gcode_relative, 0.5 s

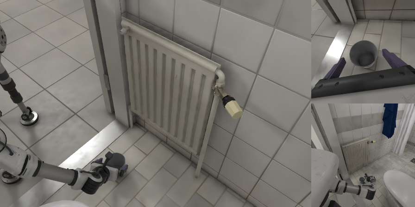R 611 -207 112, 25 69 -68, 94 -35 0, 110. Camera 751 -803 1179, 5 66 -75, 100 -8 0

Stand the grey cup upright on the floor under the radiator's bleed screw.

G91 G1 X7.6 Y20.0 Z-40.1
